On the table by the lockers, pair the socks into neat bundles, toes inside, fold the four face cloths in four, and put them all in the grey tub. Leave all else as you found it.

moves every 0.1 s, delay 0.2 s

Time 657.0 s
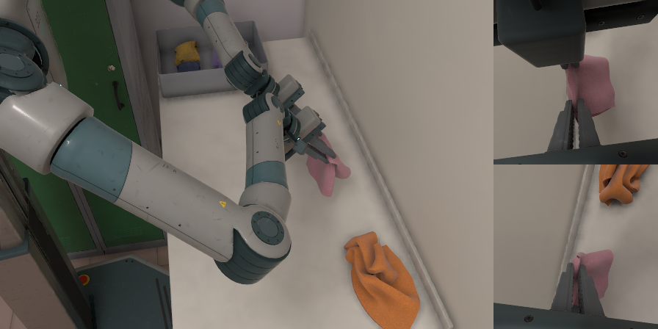C547 R548713454563574523429567478009e496656355 L542713473570572493429567478008e456646552

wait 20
R501507501501500497500 L500507501502501497500
R502517501502500494500 L502517501503501494500e496514494
R500529500503501490500 L500529501504500490500e490528491
R495536499504501487500 L496535499505500487500e485537488
R483538495505500486500 L484538495505500486500e479544488
R472537491504500487500 L472537492505500487500e475545489
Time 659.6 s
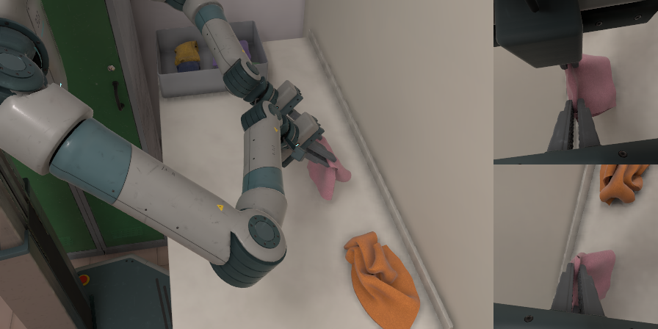C547 R549719455568569524434572480009e492663354 L543719474574567494433572480008e454653549

R463533488504500490500 L464533489503500489500e475542490
R460530487503500493500 L461530487502500492500e476536491
R459527487502500495500 L459527487502500495500e478531492
R459526487 L459526487501500497500e479528492
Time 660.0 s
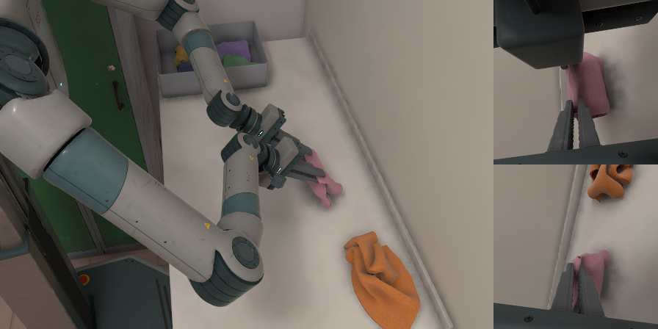C547 R542730452576560526443580483009e485671352 L536730471582558496443580483008e448664547

R458525486 L458525487e479526492
R458524486 L458524486e480524492
R457523486499500500500 L457523486e480523491
R457523486 L457523486500500500500e481521491
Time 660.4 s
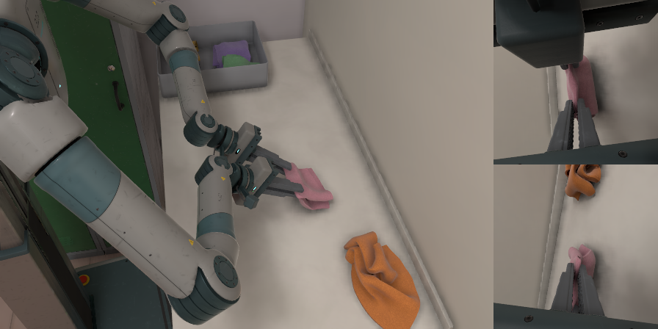C547 R529739448578556527446583484009e476678348 L523739467584554497446582484008e440674545

R460520487499500501500 L460520487500500501500
R464517488e486508493 L464517488
R471513490500500502500e490506494 L471513491500499501500
R478509493 L478510493499499501500
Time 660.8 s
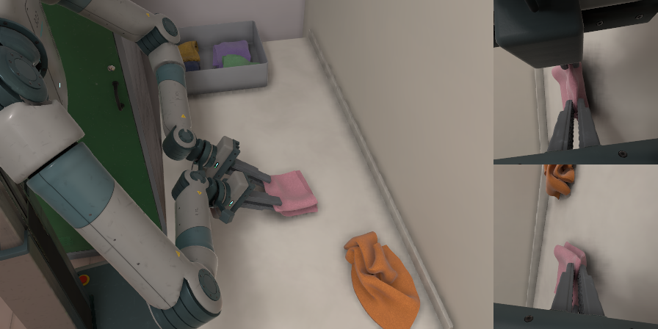C547 R515747444578557527446582483009e468683345 L509747463584555497445582484008e434681542

R486505496 L487505496
hold
R497500499499500500500
hold
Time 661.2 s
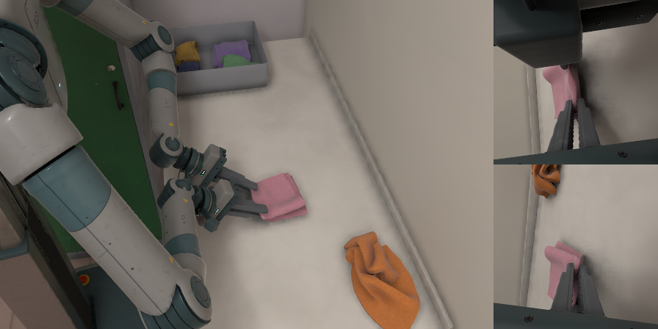C547 R506751442576558527444581483009e465685343 L501751460583556497445581483008e430685541

hold
hold
R500497501500500500516 L499497501500500501516
R500496501 L500495501
R500496501 L500495501500500500500
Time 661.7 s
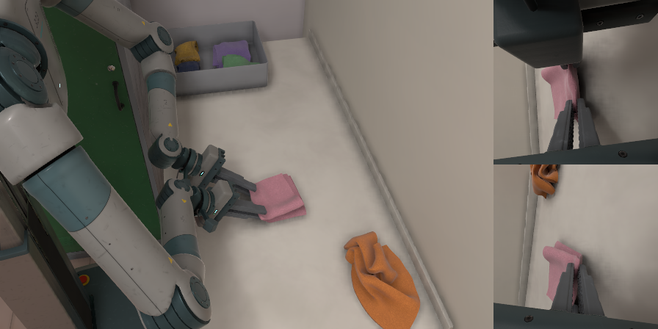C547 R506751441576559527444581483009e465685343 L500751460583556497444581482008e430685541

hold
hold
R499498500
hold
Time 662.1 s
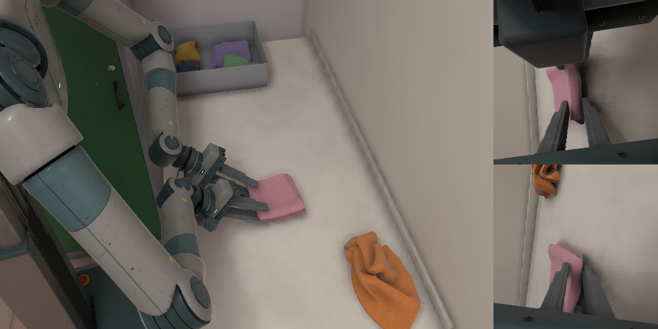C547 R507750442576559527444581483025e465685343 L501750461582556497444581483024e430684541

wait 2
R480497494500500501500 L481497494500500501500
R465493488500500502505 L465494488500500502506e491507498
R467487481500500505500 L464488488500498505500e494505496
R484480475501501507506 L475482492500495507505e503501493
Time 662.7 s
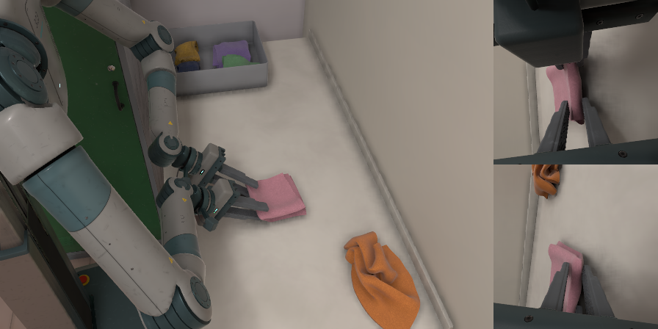C547 R504750441576559527443580483025e463685342 L498750460582557497443581483024e428686541

R503473466503501511500 L488477496501491511500
R514469457504501514504 L496474497501487514506
R517467453503501515500e518442446 L498474498501486515500
R516469453501500515500 L498477498500485515505
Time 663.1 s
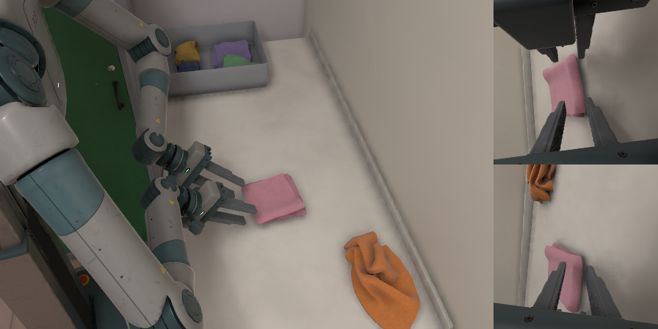C547 R498744434572564527437576484036e463681334 L490745458578562501439577480035e429686539

R515473459499500513500 L499481499498486513500
R516476466498499511500 L502485500495486511506
R519479472497499510500 L505488502493486509500
R524481474496499510500 L508489503492486508505
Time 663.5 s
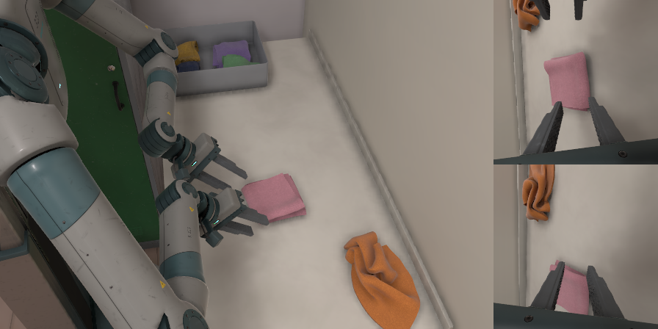C547 R504735418560575529426565486040e468662317 L490738457565575512431566470046e434686532

R527482476495499510500 L511490503490485507500
R530483478495499510500 L513491503489484507505
R530484480496499509500 L514493503488484506500
R530486482496499509500 L514493503489484505506
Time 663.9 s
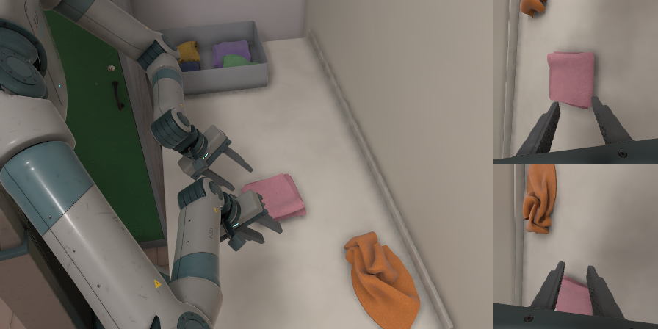C547 R511729409551582526419556483040e471648310 L493734457555582515431555453057e435686529

R530488483496499508500 L514494503489483504500
R529490485496499507503 L513495503490483503504e503501492
R527491486496498506500 L512497503491483502500
R525493487496498506500 L512498503491483502504
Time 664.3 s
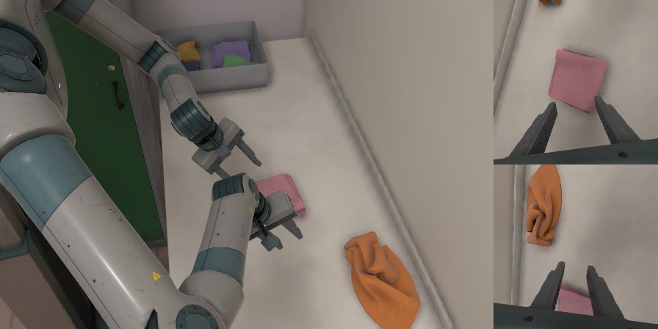C547 R521724402541588523413546480040e474639308 L498732458546588514438543434068e435687526

R523494487496497506500 L511499502492483502500
R522495487496497505504 L510499502492483501504
R522495488495496504500 L510500502493483501500
R522496488494495504503e512490508 L510500501493483501504
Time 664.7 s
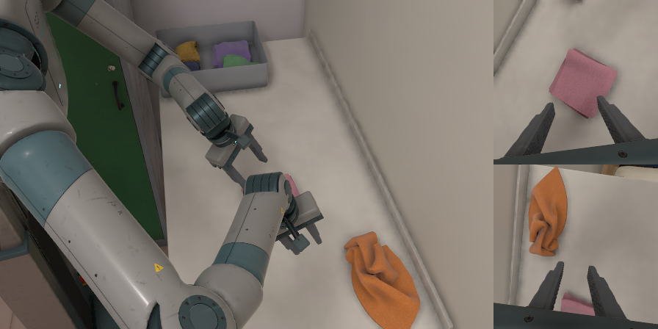C547 R531722396533592520411537475047e477633308 L503731458540591513453532418080e436688522

R522496489494494504500 L510501501493483502500
R521496489494493503500 L510502501492483502504
R521496490493492503500 L510502501492483502500
R520496491493492502505 L510502501492483501504
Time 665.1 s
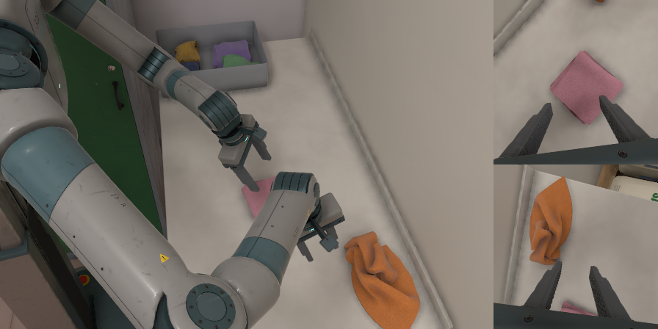C547 R539721392527595516411531468050e481630311 L507732458535593513470524408088e435689517

R520496492493491502500 L510503501493482502500
R520497493492491501500 L510503501493482502504
R520497494492490501500 L510504500493482502500
R519498495492490501505 L510505500493483502503
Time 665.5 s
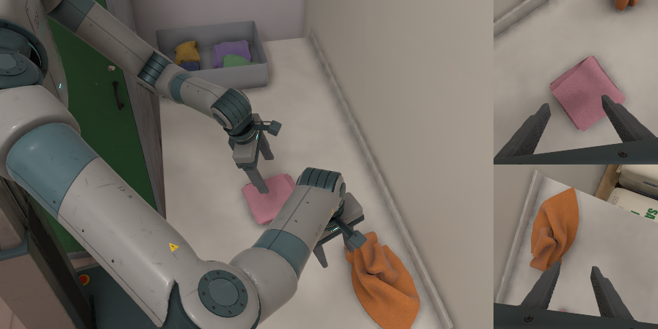C547 R545721389523597512413526458055e484629313 L510733459530595511486516402092e435690513

R519498495492489500500 L510506500492483502500
R517498496492490500500 L509507501493483502500
R511498498495492499500 L505505500495488501500
R506498499497496499500 L502502500
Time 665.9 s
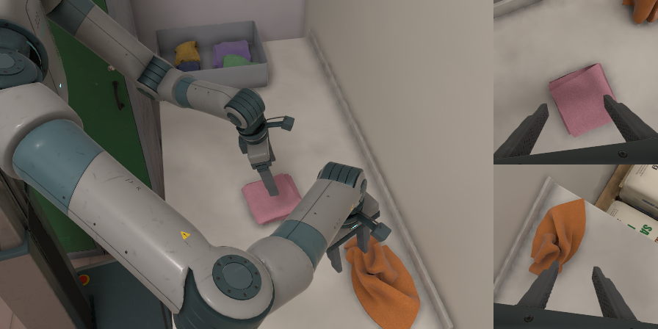C547 R552720386521598506418520446060e488628318 L514735458525596509506508400099e436690508

R501498500
hold
hold
R499498501500500500500
